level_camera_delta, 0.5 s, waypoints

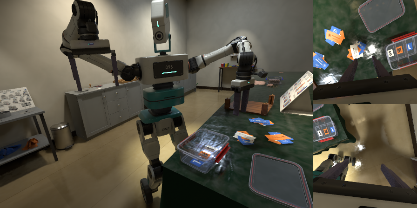R -236 87 576, 0 100 0, -93 0 -37, 128. L 409 293 704, -1 100 0, -84 -1 -55, 58. Base. Camera 464, -2 30 95, 100 8 0

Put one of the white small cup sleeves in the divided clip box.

R500500500500500500500 L569596522499494499500 B500500500
